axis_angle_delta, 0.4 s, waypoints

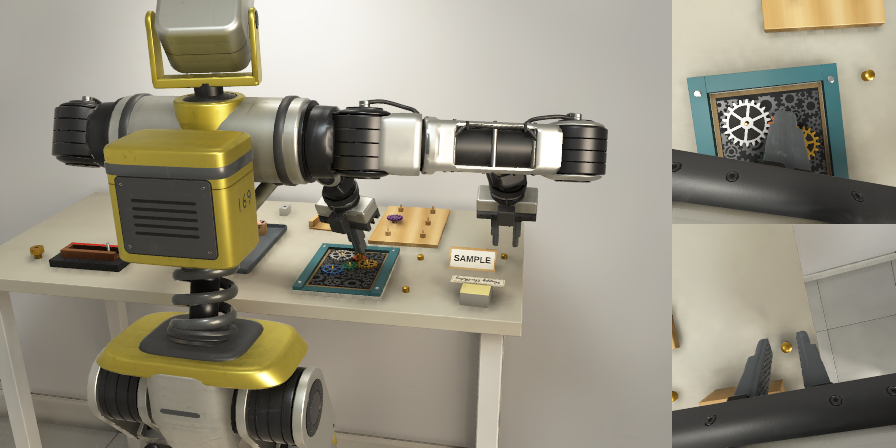R 472 -409 841, 39 0 -92, 1 -100 0, 27. L 388 -129 841, 41 -13 -90, -31 -95 0, 0. Base. Camera -914 -450 1387, 90 26 -35, 26 -96 -3

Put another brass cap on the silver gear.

right position: 0.1 -0.1 -0.1; rotation: 0.52 0.85 -0.06 0.1
left position: 0.1 0.0 -1.7; rotation: 0.25 0.97 0.00 0.6
base: 0.0 0.0 0.0
